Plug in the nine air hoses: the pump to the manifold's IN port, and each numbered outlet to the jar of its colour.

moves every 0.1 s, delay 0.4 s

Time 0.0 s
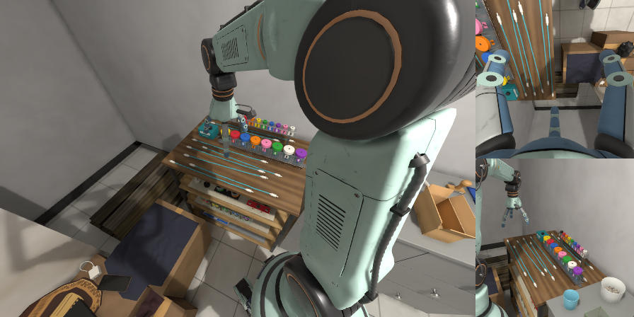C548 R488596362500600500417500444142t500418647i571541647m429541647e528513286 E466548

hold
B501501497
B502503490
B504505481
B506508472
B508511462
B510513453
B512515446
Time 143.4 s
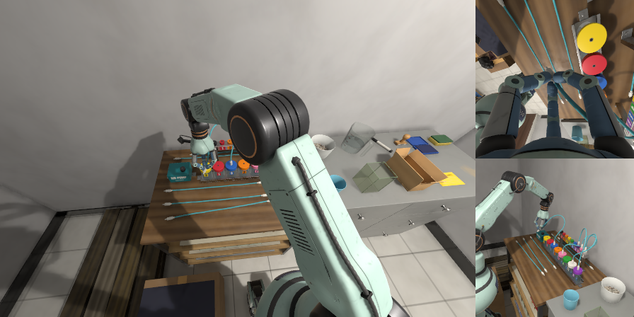C550 R468638362505599485573506569007t500485645i510500643m491500643e511545304 E494550

R531480540511507488500
R531482540511508488500
R532484540512508487500
R532489538513508486500
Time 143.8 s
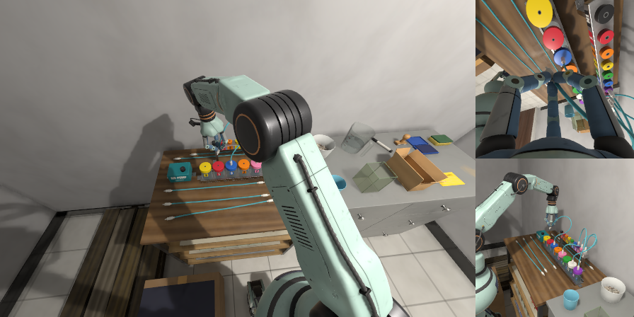C550 R482627380522598500578482560007t500485645i510500643m491500643e513547307 E494550

R532495536514508486500
R531506530512507487500
R528515522510506488500
R522523513507504492500
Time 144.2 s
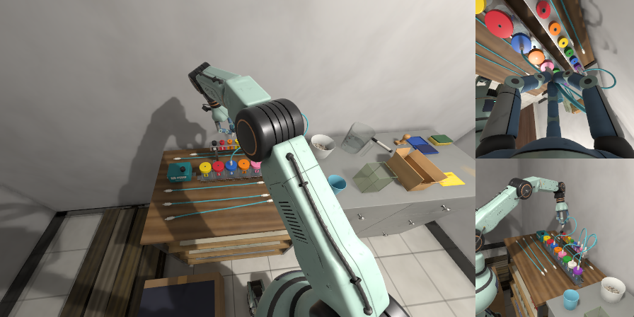C550 R498620399543589515579455542007t500485645i510500643m491500643e513556313 E494550

R516527505504502496500
R513526501502500498500
R511523499
R507517499
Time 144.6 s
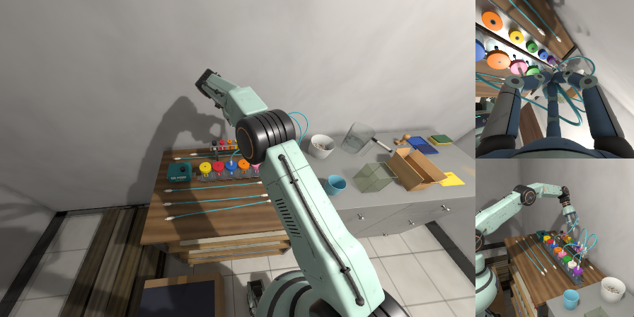C550 R509625408556580521575440529007t500485645i510500643m491500643e514563318 E494550

R504511500
R502506499
hold
hold
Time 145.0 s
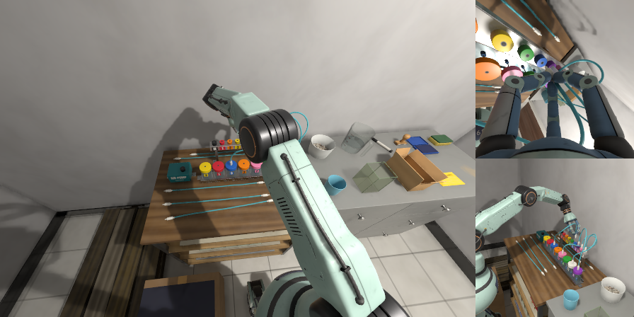C550 R514635408557579522574438528007t500485645i510500643m491500643e515563318 E494550

hold
hold
R502501500500500503500
R504502500499500506500
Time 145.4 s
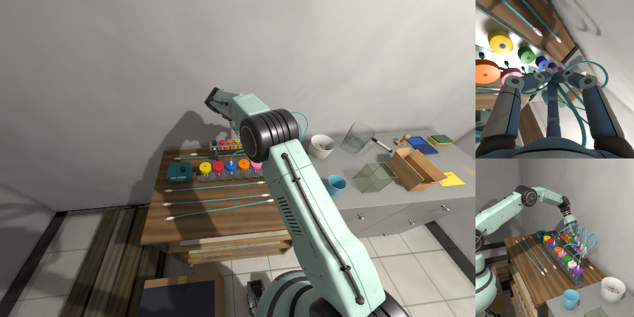C550 R514636408557579522574439528007t500485645i510500643m491500643e516563318 E494550

R506503500499500508500
R505504500499500508500
R503503500
R502502500
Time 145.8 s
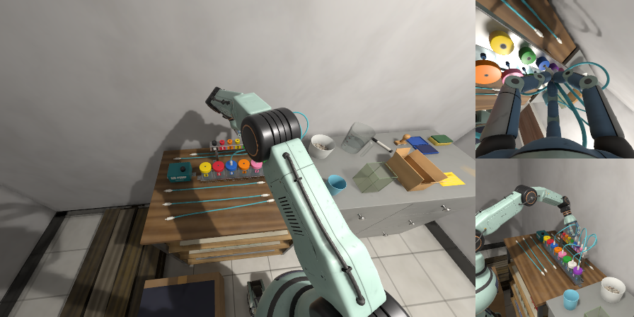C550 R515637408554581522576442528007t500485645i510500643m491500643e517561318 E494550

R502503499
R503503499
R503502499
R502502500
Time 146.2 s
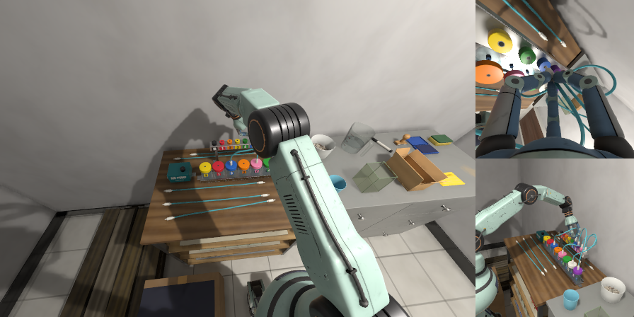C550 R517638408548585521580448529007t500485645i510500643m491500643e520559318 E494550

R500502500
R499503500
R499504500
R499505500
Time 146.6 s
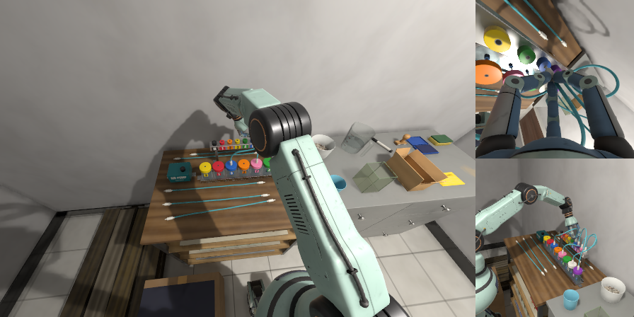C550 R518639407548585521580448529007t500485645i510500643m491500643e520558318 E494550

hold
hold
hold
hold
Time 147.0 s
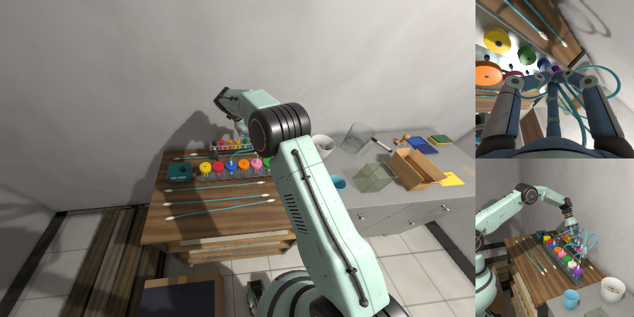C550 R517640407548585521580448529007t500485645i510500642m492501642e520559319 E494550

hold
R500507501
R500510501
R499512500t500499502
R499514500t500499504
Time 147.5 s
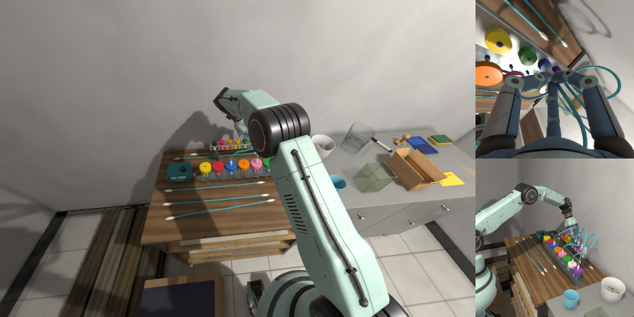C550 R517640407548585521580448529007t500485645i510501642m492501642e520559319 E494550

R499515500
R499516501t500500501
R499516501t500500499
R500514501
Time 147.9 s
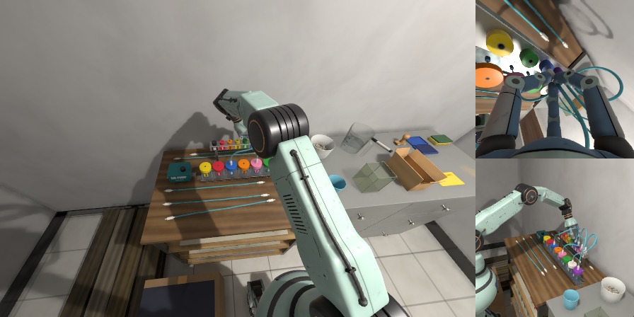C550 R517642408548585522580447528008t500484647i510503642m491503642e519560319 E494550

R499512500
R498512500
hold
hold
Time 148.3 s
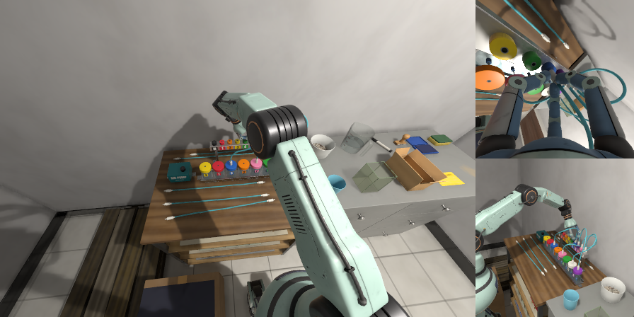C550 R516643408548585522580447528009t500484647i510505642m491505642e519560319 E494550

R498511500
R499510500
R501505501
R502501502
R503498502499500501500
R502496501
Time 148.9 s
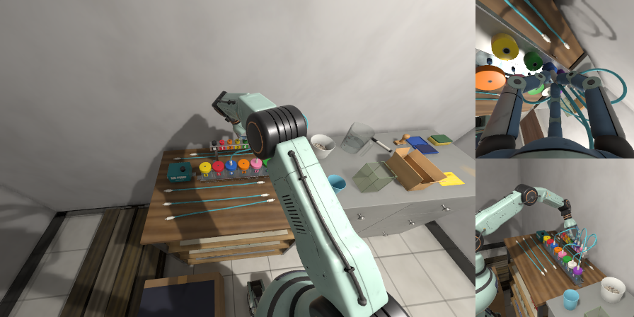C550 R516643407548585522580447528010t500484647i510507643m492507643e518560319 E494550

R501496501i484497491m518496489
Rt500501499i484499492
Rt500502498m518498490
Rt500503498
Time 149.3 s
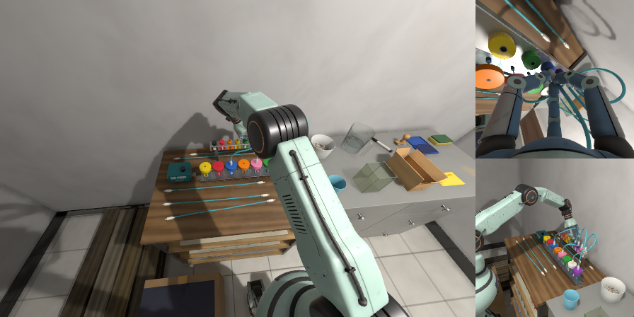C550 R517642407548585521580448529007t500484647i510502642m491502642e520560319 E494550

Rt500494500i505507503m498506502
Rt500490501i515513505m485514505
Rt500491500i516515504m483515504
Rt500497500i510508502m487510503
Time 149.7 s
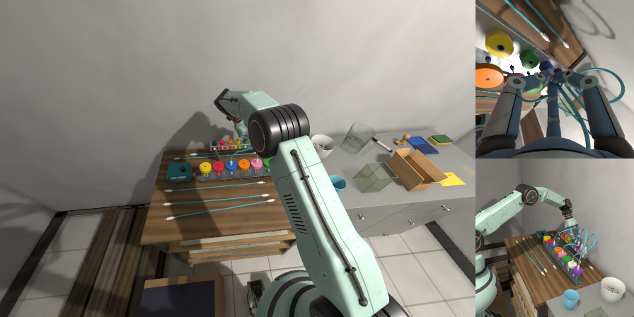C550 R517642407548585521580448529007t500484646i509501643m491501643e520560319 E494550

Ri501501500m498501500
hold
Ri497498499m503497499
Ri498499500
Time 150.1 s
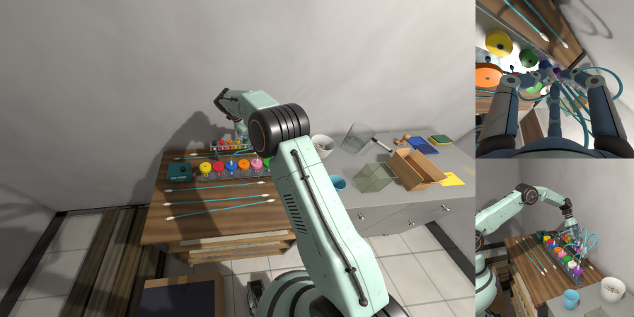C550 R517641407548585521580448529035t500475647i522513647m478513647e520559319 E494550

Ri499499500
R497496499
R494491497
R491485496500500501500
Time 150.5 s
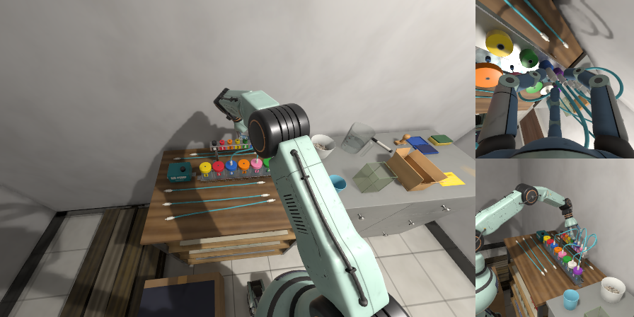C550 R517641407548585521580448529033t500476647i521512647m479512646e520559319 E494550

R488480495500500502500
R483476494499498505500
R479473493499497509500
R479468492499496514500
R479463490498496518500
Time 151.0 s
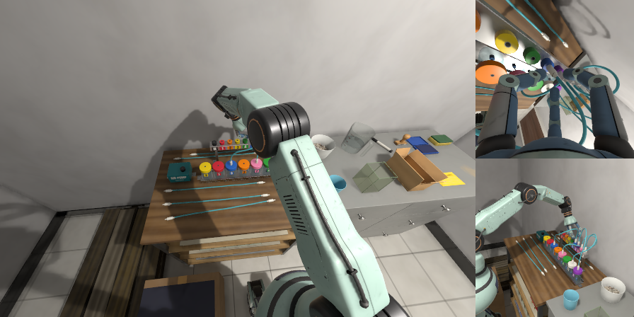C550 R514636406547586521581449529032t500476647i521512647m479512646e519556316 E494550

R482457489498496522500
R484456490498497524500
R480465493498501522500
R473480498498507518500
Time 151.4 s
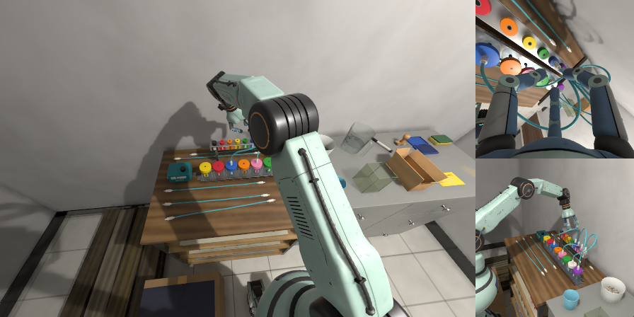C550 R505623403531593522587463534032t500476647i521512647m479512646e522546311 E494550

R463504504499512515500
R457525507499516514500
R456539507499518514500
R456546507500519514500
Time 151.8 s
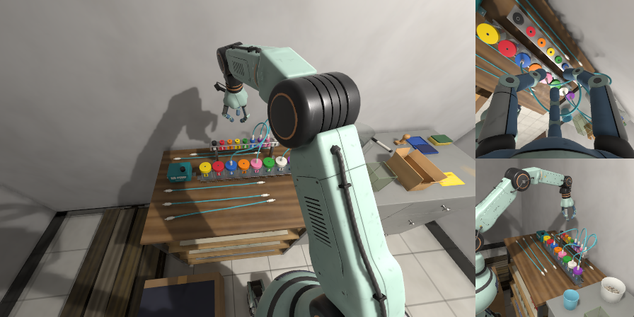C550 R494607399499598520594494535032t500476647i521512647m479512646e527539306 E494550

R456548506500519514500
R456549505500519514500
R456550506500520514500
R457551506500520514500
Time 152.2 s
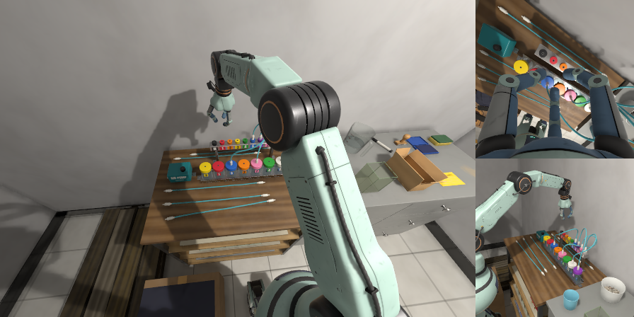C550 R476619402484596520598515510032t500476647i521512647m479512646e521547311 E494550

R459553505500520514500
R463554505500520514500
R468555505499519514500
R475551506499516512500
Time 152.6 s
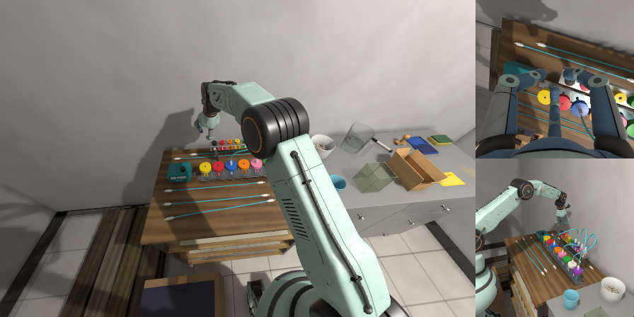C550 R453643404470591527590537478032t500476647i521512647m479512646e513558315 E494550

R483543505500511508500
R490531504500506504500
R495517502500503502500
hold
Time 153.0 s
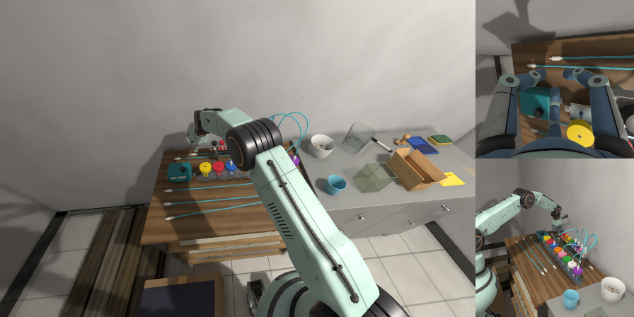C550 R439665407461585535572552454032t500476647i521512647m479512646e506575318 E494550

hold
hold
R499505501
R498511502
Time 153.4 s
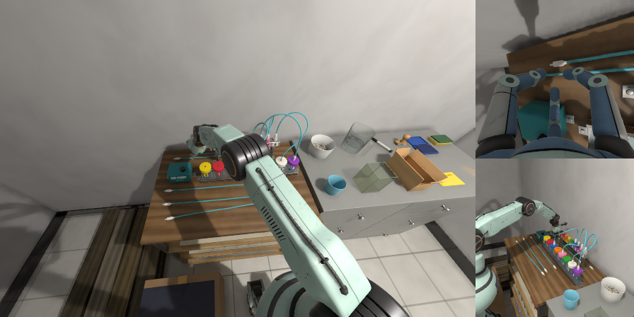C550 R436674408460584537567554450032t500476647i521512647m479512646e504582319 E494550

R496516502
R495518503
R495519504
R496516504
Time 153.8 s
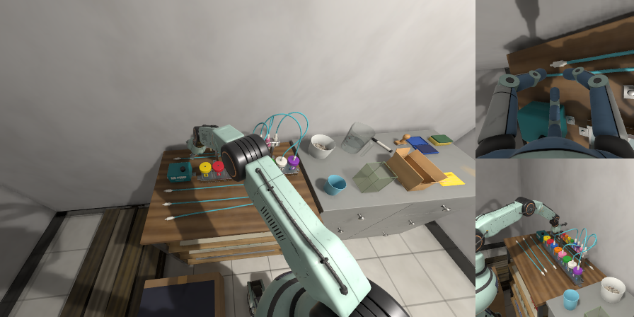C550 R436676408460584537567554450032t500476647i521512647m479512646e503584320 E494550

R497511503
R498507502
hold
hold
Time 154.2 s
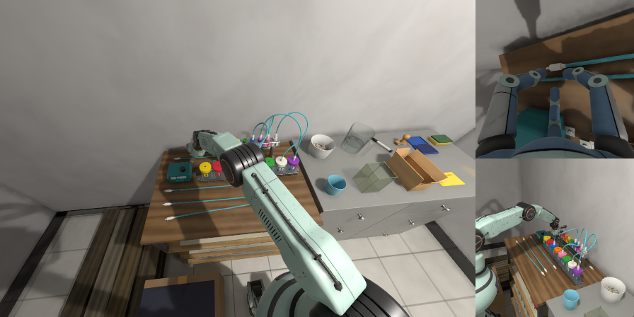C550 R434683409460584537568554450032t500476647i521512647m479512646e502594320 E494550

R501504500500499500500t500505500i496498500m503500501
R501505499
R502506498500500500500t500505500i496498500m503500501
R502507499t500501500i499501500m500503501
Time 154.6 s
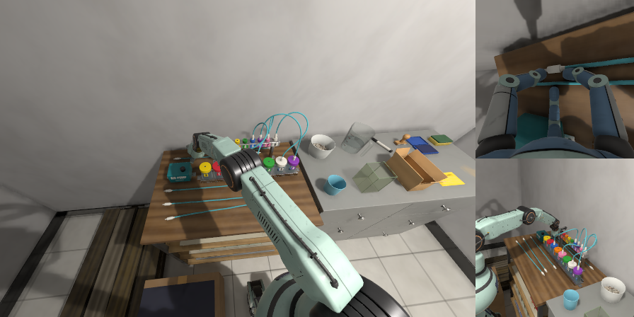C550 R433685410460584537567554450031t500476647i521511647m480510645e502597321 E494550

Rt500509496i489496495m510498496
Rt500518491i478490488m521492489
Rt500523487i472487481m527488482
R500501500t500514492i481490487m519491488
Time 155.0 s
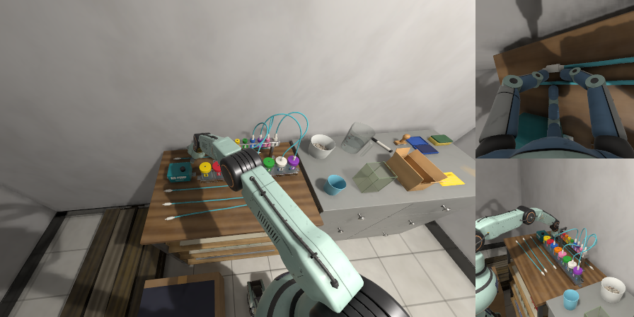C550 R434686410459583537567555451021t500481647i517507646m483506645e502596321 E494550

Rt500487506i509508506m491509506
Rt500485507i504505505m497505505
Ri490497496m510497497
Ri481492490m519493491
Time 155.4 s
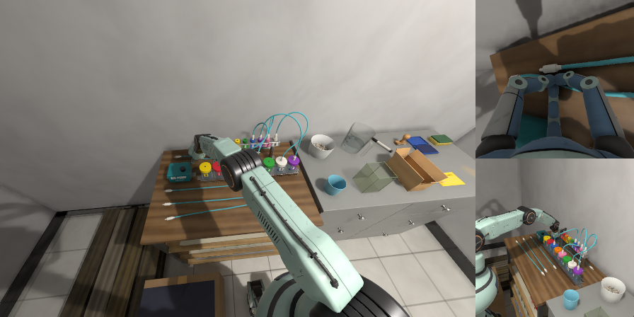C550 R434687410460584537568555451000t500494641i507502641m492501641e502597320 E494550

Rm520494490
Ri482494490m519495490
Ri481495490m518497490
Ri481494489
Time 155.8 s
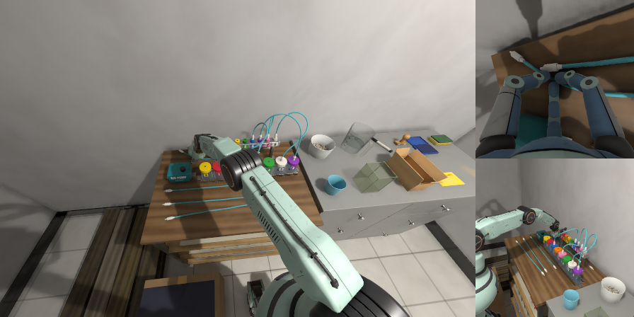C550 R434687410460584537568555451009t500480648i508502643m492502643e502597321 E494550

Ri481495489
hold
hold
R501496499
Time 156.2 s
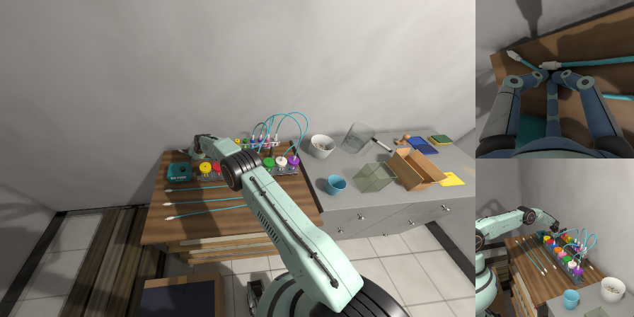C550 R434687410460584537568555451008t500479648i508498644m493498644e502597321 E494550

R503491497
R504486496
R505482496
R505479495
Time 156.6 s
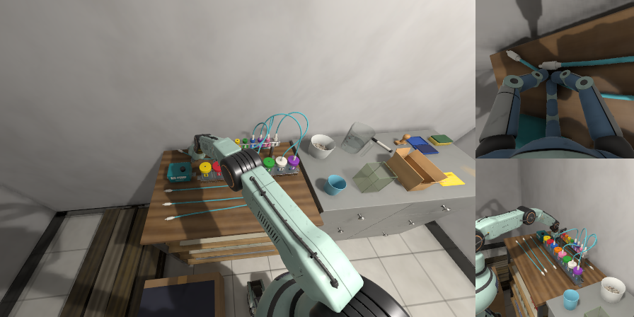C550 R434687409460584537568555451008t500479648i507498644m493497644e502596320 E494550

R505475494501500501500
R503467494502500502500
R501458493503499502500
R499450492504499502500
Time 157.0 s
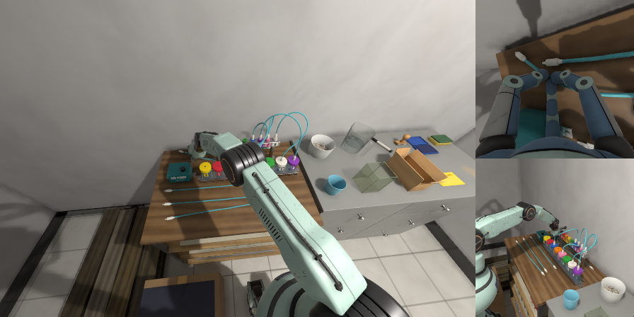C550 R436680408460583537567555451008t500479648i507498644m493497643e503585320 E494550

R499445491505499503500
R498442492505498504500
R498440492505498503500
R499440493505498503500
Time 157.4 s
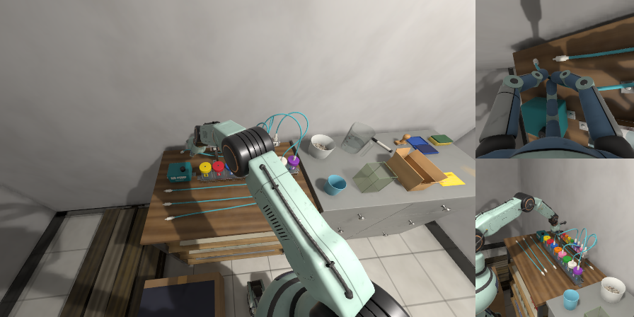C550 R437664405457581541566559453008t500479648i507498644m493497643e506568316 E494550

R499440494505497503500
R499439495504497503500
R499438496504497502500
R499436497504496502500
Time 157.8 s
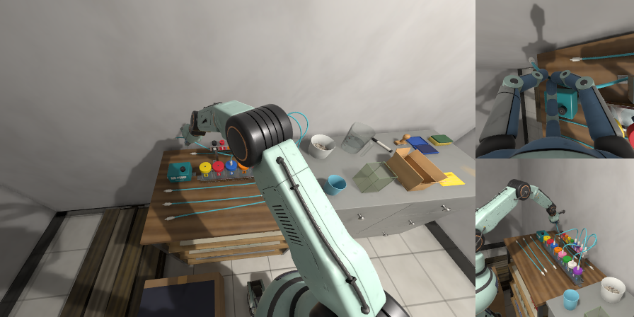C550 R436638402452575546564566460008t500479648i507498644m493497643e511549308 E494550

R500437497504496502500
R501437496504495502500
R501437494504495501500
R501440490504495501500
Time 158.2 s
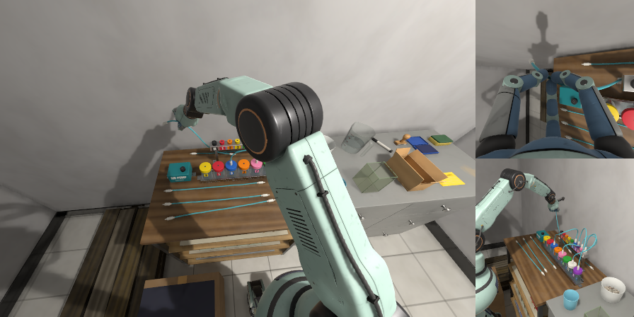C550 R435606400446569549563571469008t500479648i507498644m493497644e516538300 E494550

R501445486503494501500
R502458485503494501500
R502470487502496500500
R501485492501498500500
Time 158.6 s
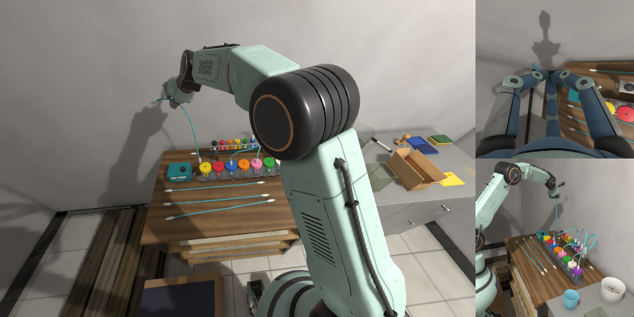C550 R436582397442565549563574477008t500479648i507498644m493497644e521530293 E494550

hold
hold
hold
R500500500
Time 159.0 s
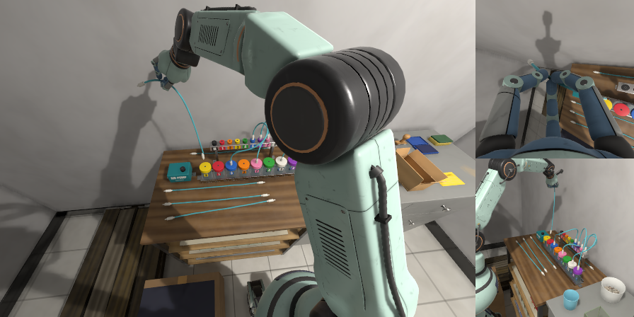C550 R436565391438562547564575485008t500479648i507498644m493497644e523526289 E494550

hold
hold
hold
R501494488500498500500
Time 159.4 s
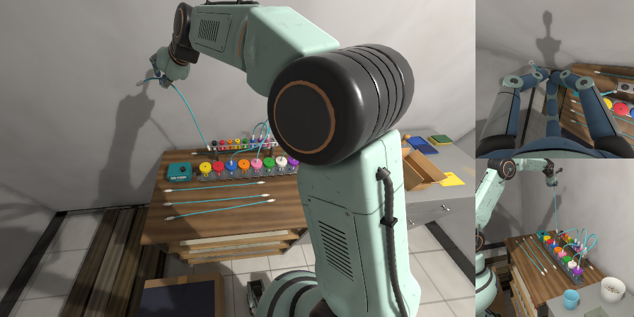C550 R436565391438562547564575485008t500479648i507498644m493497644e524526289 E494550

R503489474501495500500
R505487460501493499500
R507488450501492499500
R509491443501491499500
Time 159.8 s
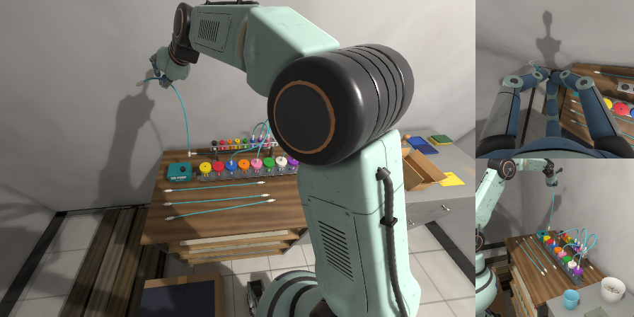C550 R436564389437562546564575486008t500479648i507498644m493497644e525524287 E494550

R512496440501491499500
R517500441501490499500
R522503443501490498500
R530506450501491497500
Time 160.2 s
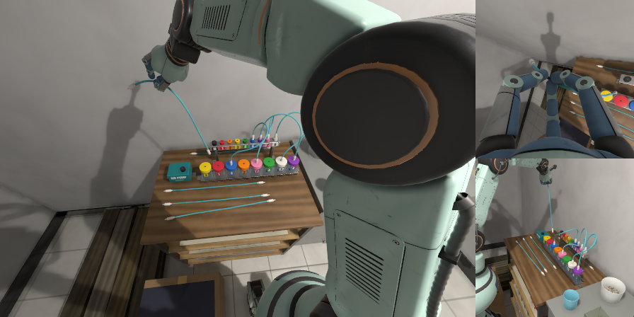C550 R439559371433562542566575494008t500479648i507498644m493497644e533515273 E494550

R537508457501491497500
R544509467501492497500
R548510476502493496500
R550510484502494496500
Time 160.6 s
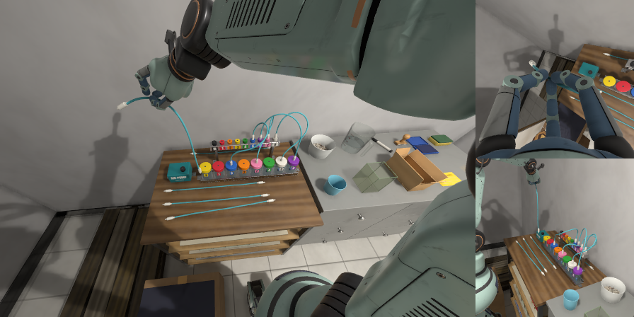C550 R449560344429562533567574506008t500479648i507498644m493497644e547509255 E494550

R551511490502494496500
R552511494502495495500
R553512497502496495500
R553513498502496495500
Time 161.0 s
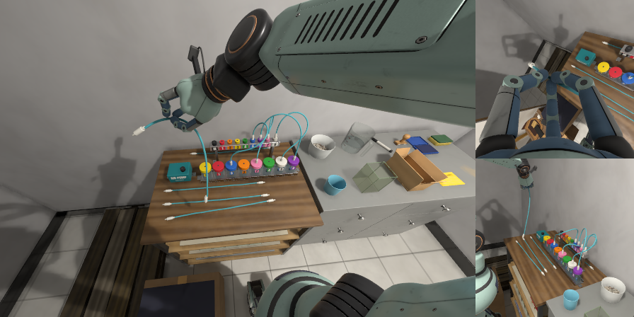C550 R467563332428564528569571515008t500479648i507498644m493497644e556508239 E494550

R552515499502496494500
R550518500501496494500
R548522501501497494500
R543529500500497494500
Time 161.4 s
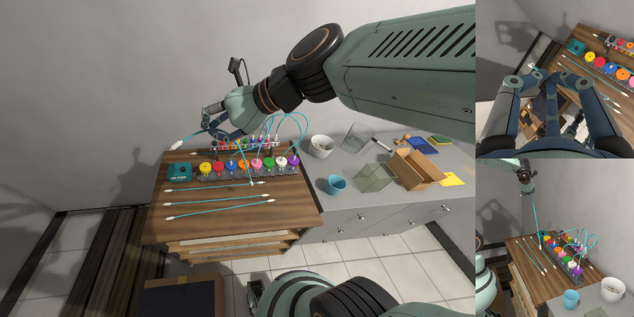C550 R490568330430567526572566523008t500479648i507498644m493497644e554508230 E494550

R535535499499496494500
R521542498497497495500
R508548497496498496500
R495550496496498497500
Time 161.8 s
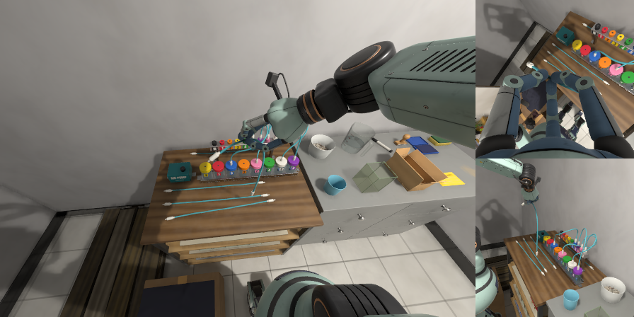C550 R511577329434571524575560528008t500479648i507498644m493497644e549508231 E494550

R485549496496498498500
R479548496495499499500
R475546496495500500500
R472545495496500500500
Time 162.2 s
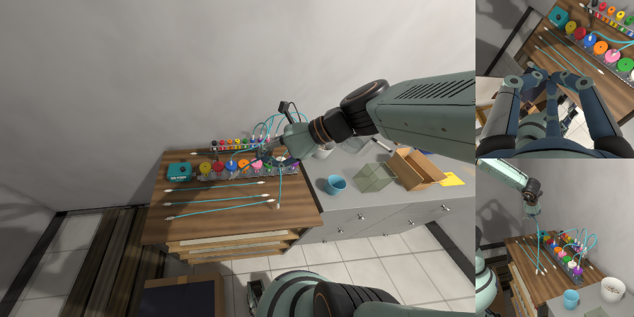C550 R518599327438576517577557530008t500479648i507498644m493497644e549508242 E494550

R471544495496500499500
R470544495496500499500
R469543496496500500500
R468543496496500499500
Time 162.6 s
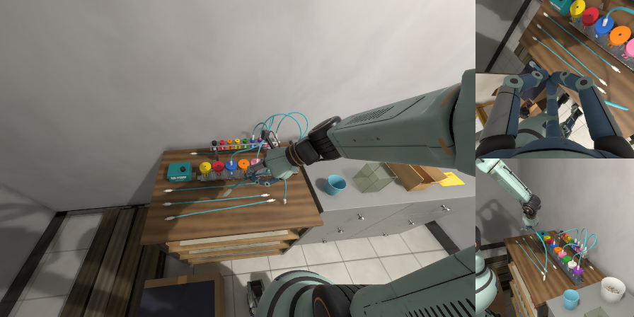C550 R509618325438578511577558527008t500479648i507498644m493497644e550509258 E494550

R468542496496500499500
R468541496497500499500
R469540497497500499500
R471536497497501499500
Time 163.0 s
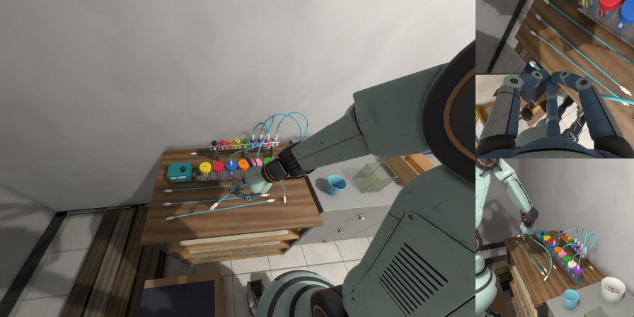C550 R495638323439579505578558523008t500479648i507498644m493497644e543515277 E494550

R473533497498501499500
R476529497498500499500
R478525498498500499500
R479523498
